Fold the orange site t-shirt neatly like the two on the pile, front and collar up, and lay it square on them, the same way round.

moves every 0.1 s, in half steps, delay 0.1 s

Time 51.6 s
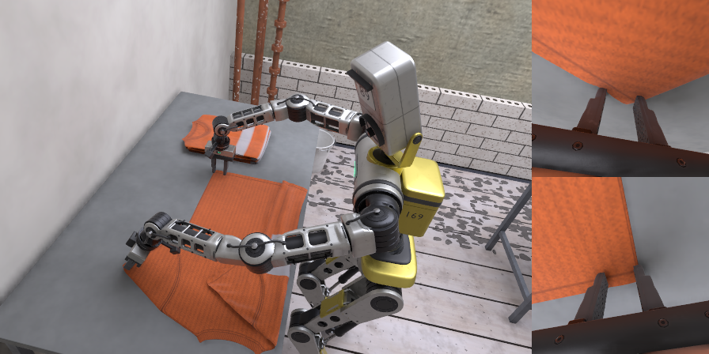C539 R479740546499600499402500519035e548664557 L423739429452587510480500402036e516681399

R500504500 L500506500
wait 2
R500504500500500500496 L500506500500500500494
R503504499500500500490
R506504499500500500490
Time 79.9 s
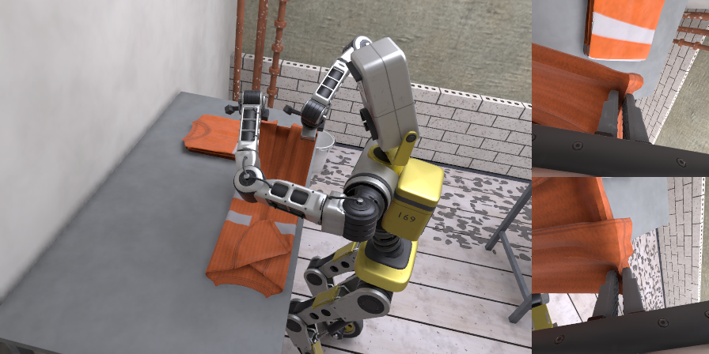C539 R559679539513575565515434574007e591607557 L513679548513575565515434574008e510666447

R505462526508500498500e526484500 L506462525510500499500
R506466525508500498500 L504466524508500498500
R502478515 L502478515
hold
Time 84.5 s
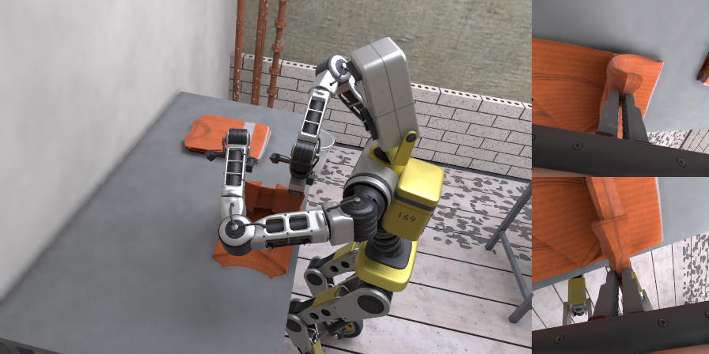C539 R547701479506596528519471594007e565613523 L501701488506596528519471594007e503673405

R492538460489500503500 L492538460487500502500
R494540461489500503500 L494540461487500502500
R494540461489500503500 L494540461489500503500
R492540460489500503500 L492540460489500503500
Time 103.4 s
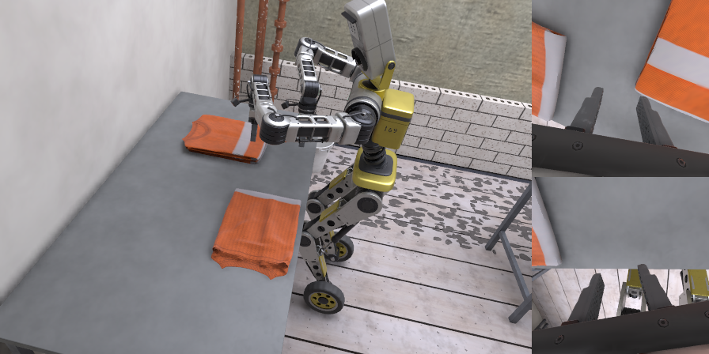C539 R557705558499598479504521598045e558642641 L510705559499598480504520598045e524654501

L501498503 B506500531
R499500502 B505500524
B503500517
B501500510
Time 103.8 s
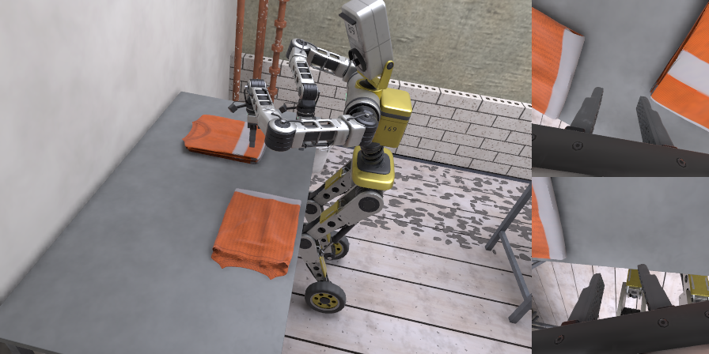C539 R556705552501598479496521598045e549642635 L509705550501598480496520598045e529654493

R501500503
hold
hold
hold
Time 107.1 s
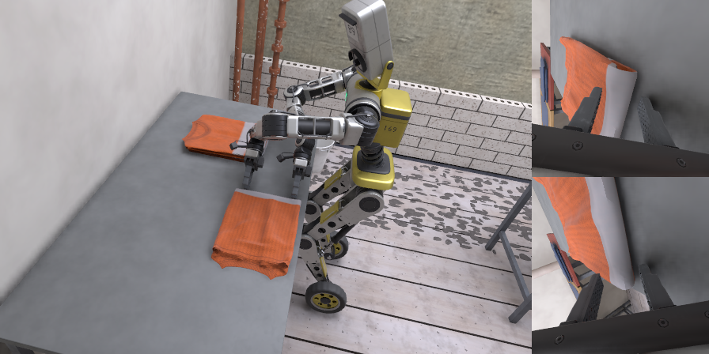C539 R552733511484559421511581558045e553689625 L506733520484558420511581557048e525657508

R496502483e501496484 L497502482
R497500482e498492480 L498502480
R497500482 L497502482
hold
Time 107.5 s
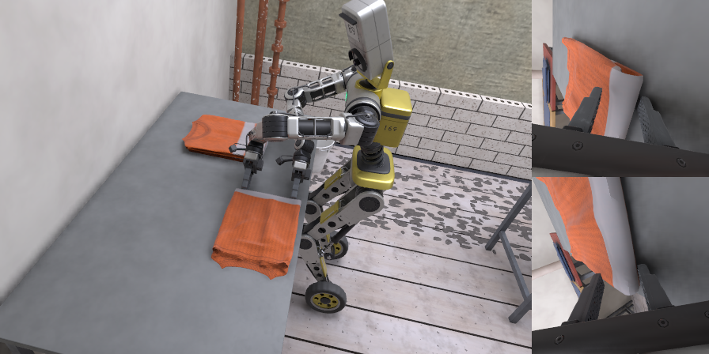C539 R551734508484557420511582556045e553690622 L506734517484557420511582556048e526657506

hold
hold
R498500499
R499500497500500500496 L499502497500500500494
R500500500
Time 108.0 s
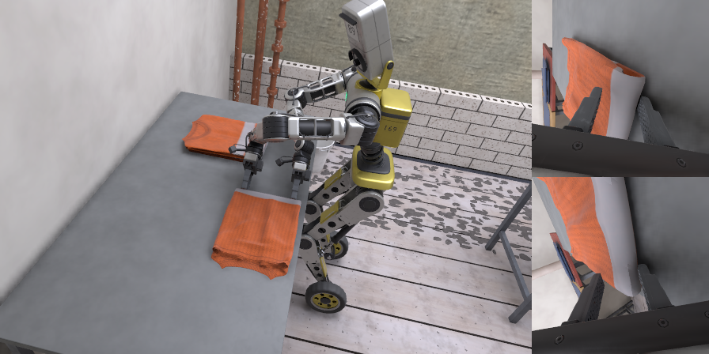C539 R551734506484557420511582556045e553690621 L505734515484558420511582556048e526656505

hold
hold
hold
R500502500500500500496 L500500500500500500495
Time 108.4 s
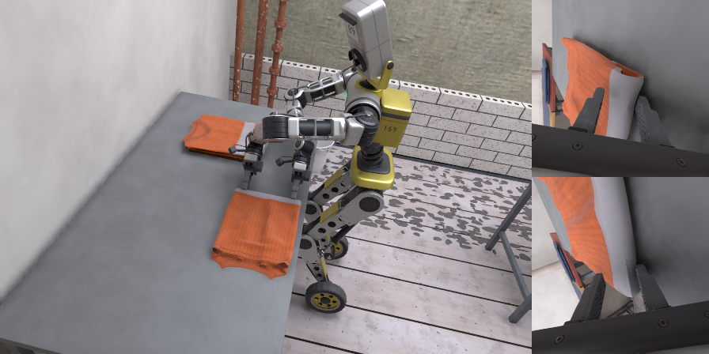C539 R551734506484557420511582556041e553690621 L505734515484558420511582557042e526656504

hold
R500502500500500500495 L500502500500500500496
R500502500
R500504500500500500496 L499504502500500500495
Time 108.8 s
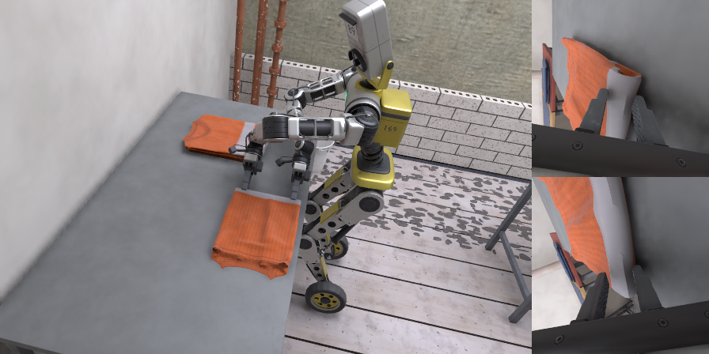C539 R551734506484557420511582556032e553690621 L505734515484558420511582557033e526657504

hold
R500502500500500500495 L499502502500500500493
R501502503 L500502500
R501502503500500500493 L502502501500500500497
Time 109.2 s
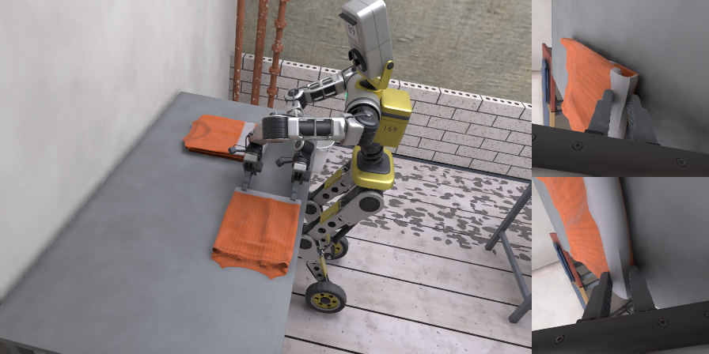C539 R551734506484557420511582556023e553690621 L505735515484558420511582556021e526657505

R500502500 L502502501
R500502500500500500497 L500502500500500500494
L500502500
R502504501500500500493 L499504502500500500494
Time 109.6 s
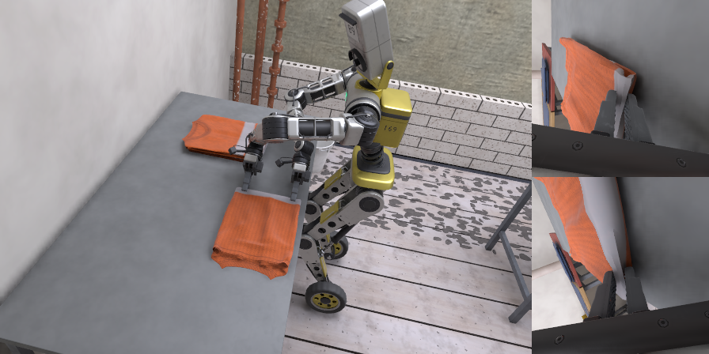C539 R551735507484557420511582556013e553691622 L505735515484558420511582556013e526657505

R501504503500500500493 L501504503500500500494
R501504503 L501504503
hold
hold
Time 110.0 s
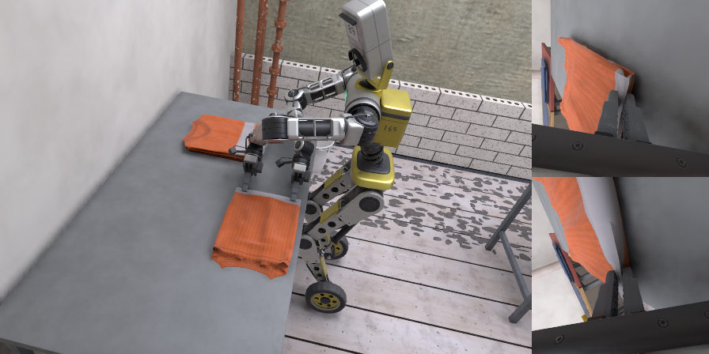C539 R551736507484557420511582556008e554691622 L505736516484558420511582556008e526658506

hold
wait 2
R499482497503500499500 L498482499e502482497
R499464494e486466492 L499464497503500499500e504468490
R500456493503500499500e485460491 L499456497
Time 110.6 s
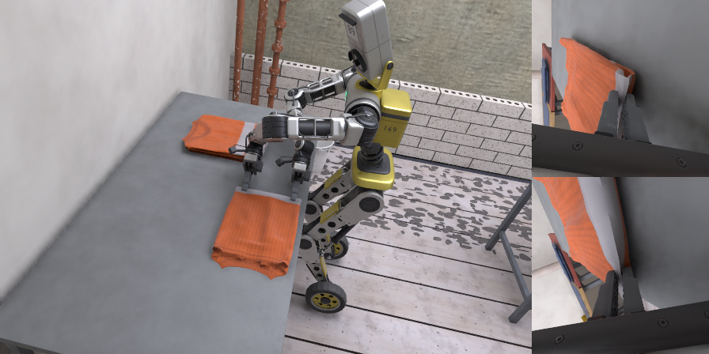C539 R551733507484558420511581557008e553690622 L505733516484558420511582557008e526657505

R500456496503500499500e486462492 L499456497504500500500
R498456499506500499500 L499456497506500499500
R499454497506500499500 L501454498
R501454498506500499500 L500454500504500498500
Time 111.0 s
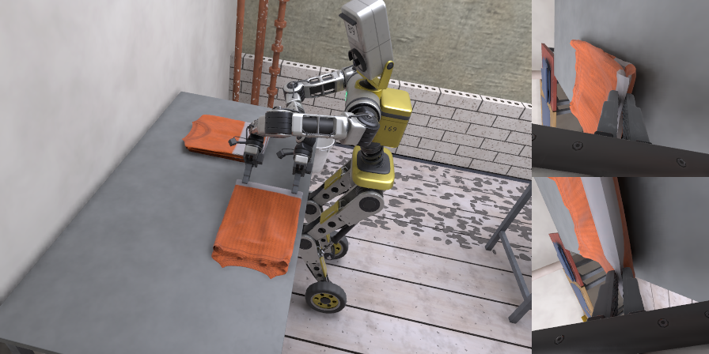C539 R551724506484561422512580559008e550682620 L505724515484561422512579560008e527649501

R500454500 L500454500506500499500
R500452500506500499500e491456492 L498452499506500499500
R500454500506500499500e492454490 L500454500504500500500
R500452500506500499500e494454491 L500454500504500500500
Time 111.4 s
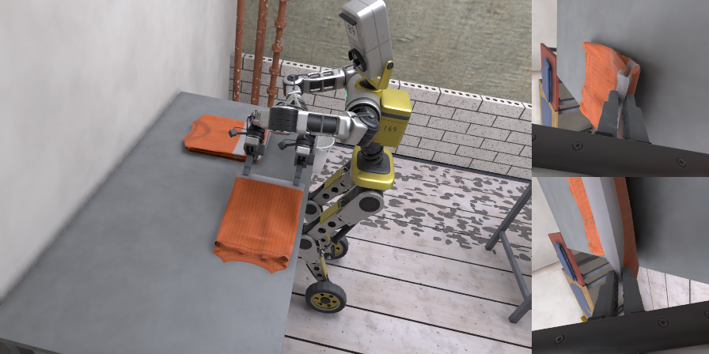C539 R551714506485564424513577562008e548674618 L505714515485564425513577563008e530643496

R500452500506500499500e495458492 L500452500506498499500
R502450501506500499500e496456495 L499450502506498499500
R501450503506500499500e498462496 L501450503506500499500
R500448504507500500500e499460494 L501446506507500497500
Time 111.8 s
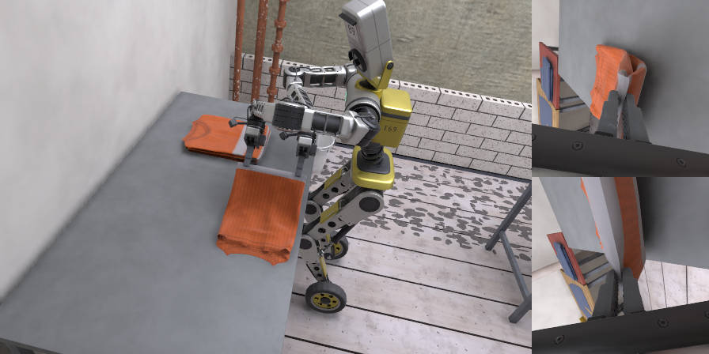C539 R551705506485566427513575565008e547664617 L505705515485567427513575565008e532638493

R499448506508500498500e499458497 L500446507508500498500e519462493
R500446507508500498500 L499446509508500498500e520454498
R501444510508500498500 L501446510507500500500e520458498
R502446513508500498500 L503446511507500500500e517468496
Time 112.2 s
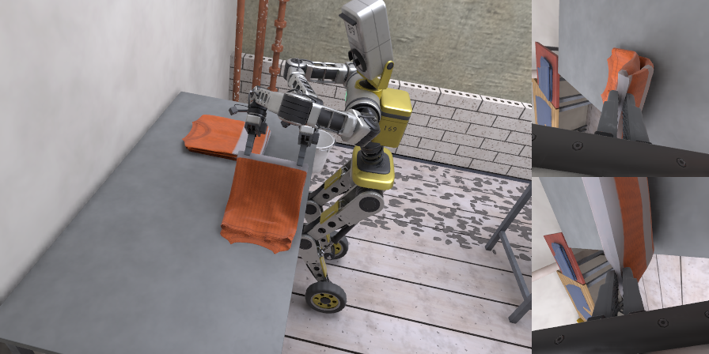C539 R551694507486571431514571569008e547655616 L505694516486571431514570570008e536630491

R502448513508500498500 L503446511508500498500e518468497
R502446513508500498500 L500446512508500498500e521460504
R502448513508500498500 L500448512508500498500e521466504
R502450513508500498500 L502450513508500498500e516474501
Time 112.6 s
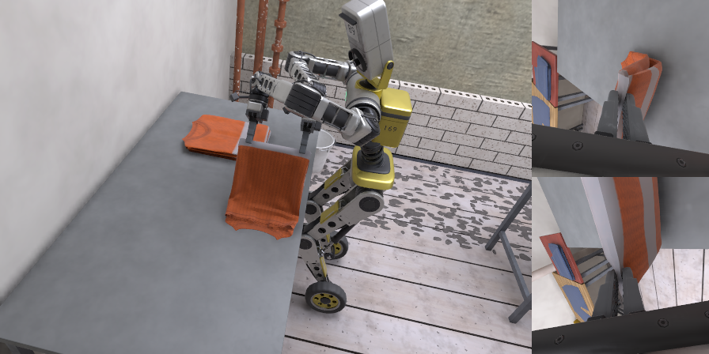C539 R551682510487575435515566574008e547648616 L506682519487575435515566574008e540622490

R500450512508500498500 L502452513508500498500e517472503
R500450512508498498500 L500452512508498498500e521466508
R502452513508498498500 L499452513508498498500e519472507
R502452515508498498500 L499450513507498500500e514480504
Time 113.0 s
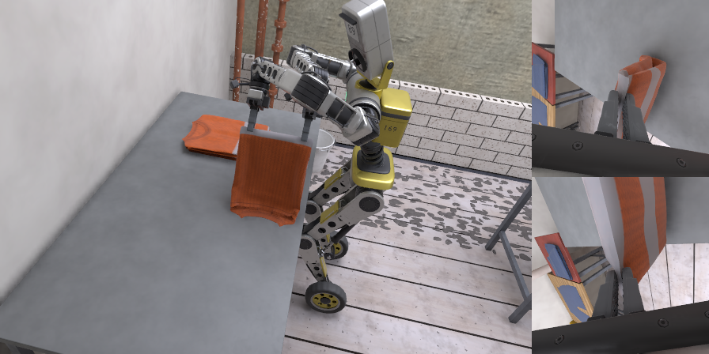C539 R551670513489580440516561578008e549641616 L506670522489580441515560578008e545616491

R502452515510498499500 L501452514507498500500e511484505
R501454517510498499500 L501454514508498498500e515478509
R501454517508498498500 L499454513508498498500e520470513
R500456519508498498500 L499454513508498498500e518474513
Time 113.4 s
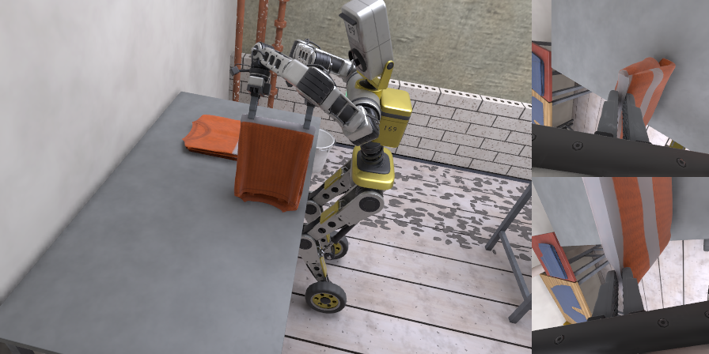C539 R552660516490584446515555582008e551635615 L506660525490583446515555582008e548611492

R499458521508498498500 L499456516510498499500
R501460522510496499500 L499458516510496499500
R501460522510496499500 L499460516510496499500
R500462523510496499500 L499464516508496498500
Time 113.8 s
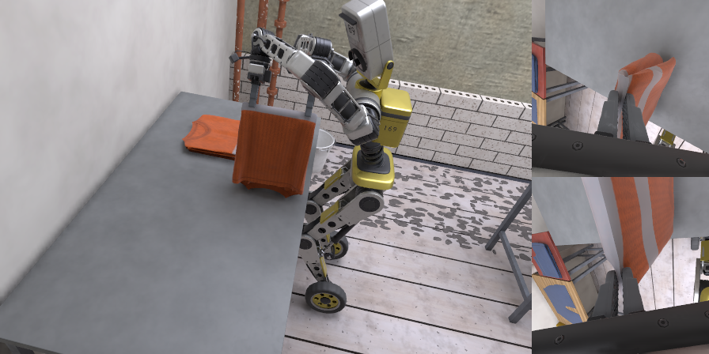C539 R552652520492587450514550585008e553630615 L506652528492587451514550586008e550607495

R499466525510496499500 L499466516508494498500
R499468528510494499500 L497468517510492499500e509484520
R498468529510490499500 L495468516510492499500e516478524
R496470533510488499500e510478506 L495470516510490499500e510482522
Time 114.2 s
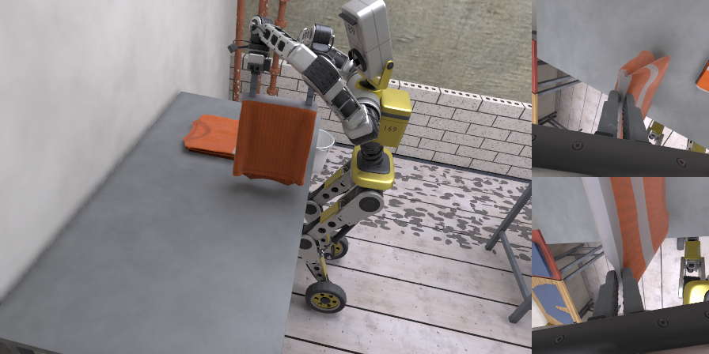C539 R552644526495590457510543590008e555625615 L506644531496590458510543590008e551605498

R497472536510488499500e515468514 L495472516512488500500
R495472539512488500500e518464516 L495474516512486500500
R495474539512486500500e518468513 L494474517512486500500e502492520
R495476542512484500500e513476513 L494476517512484500500e504488524
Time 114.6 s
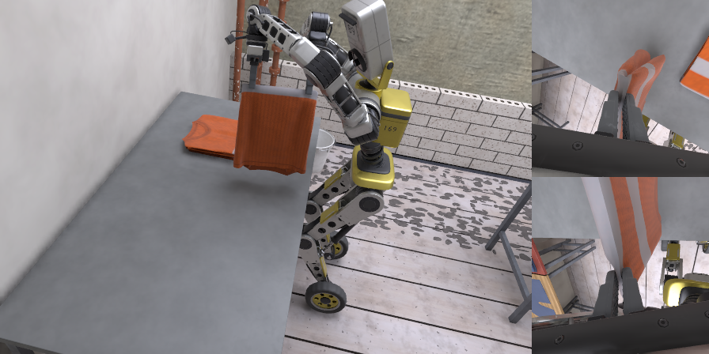C539 R551637534499594465502535593008e558619617 L505638535500594465502535594008e552603502

R494480541512486500500e512480512 L495478516511484502500e505490522
R496486526507492500500e510486506 L498486511e503494514
R499494509503496499500
hold
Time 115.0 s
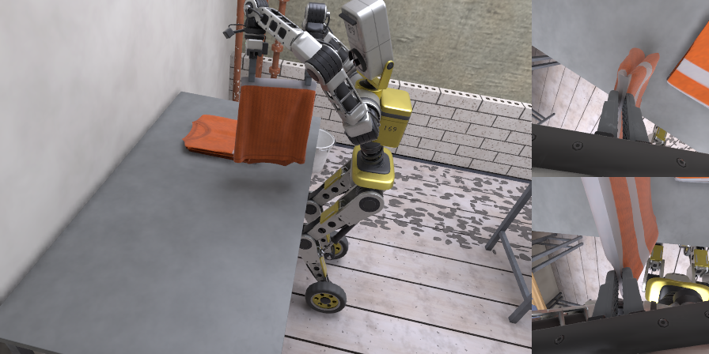C539 R550634541502595470494530595008e560615620 L504634538502596471494529595008e553601506

L498500499
hold
hold
hold
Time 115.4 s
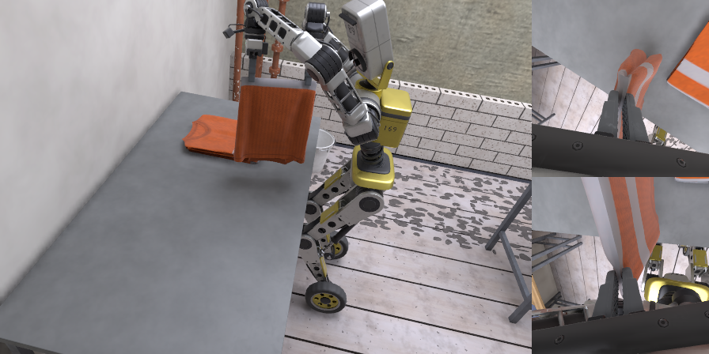C539 R550634541502596471494529595008e560615620 L504634538502596471494529595008e553601506

hold
hold
hold
hold
